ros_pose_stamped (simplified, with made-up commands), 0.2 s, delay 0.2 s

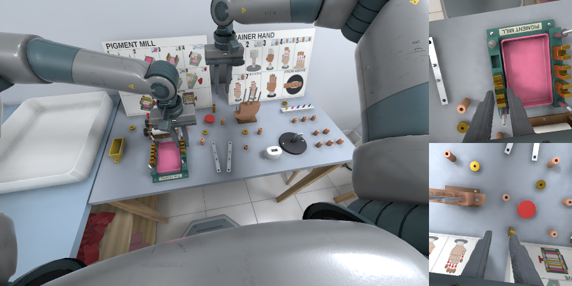R 643 -145 132, 0 0 -100, 6 100 0, 32. L 459 47 48, 1 0 -100, 2 100 0, 24. Camera 126 -14 499, 56 -11 -82, -19 -98 0
right_pose: {position: {x: 0.6426, y: -0.1452, z: 0.1318}, orientation: {x: -0.029, y: -1.000, z: 0.000, w: 0.001}}
right_gripper: {position: 0.0320}
left_pose: {position: {x: 0.4588, y: 0.0468, z: 0.0476}, orientation: {x: 0.011, y: 1.000, z: 0.000, w: 0.003}}
left_gripper: {position: 0.0237}

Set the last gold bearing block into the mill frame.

right_pose: {position: {x: 0.6598, y: -0.1142, z: 0.0656}, orientation: {x: -0.110, y: -0.994, z: -0.002, w: -0.002}}
right_gripper: {position: 0.0318}
left_pose: {position: {x: 0.4629, y: 0.0545, z: 0.0866}, orientation: {x: 0.010, y: 1.000, z: 0.000, w: 0.002}}
